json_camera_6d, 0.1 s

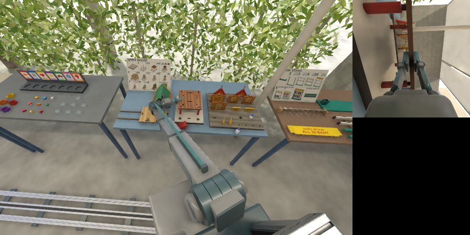R 30 -146 1156, 96 -25 15, -3 -61 -79, 9. Base. Camera 909, 0 -61 -79
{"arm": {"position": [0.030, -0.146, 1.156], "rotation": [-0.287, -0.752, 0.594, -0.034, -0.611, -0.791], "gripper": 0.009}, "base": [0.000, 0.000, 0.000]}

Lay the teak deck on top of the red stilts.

{"arm": {"position": [0.030, -0.142, 1.161], "rotation": [-0.287, -0.751, 0.595, -0.041, -0.611, -0.791], "gripper": 0.000}, "base": [0.000, 0.000, 0.000]}
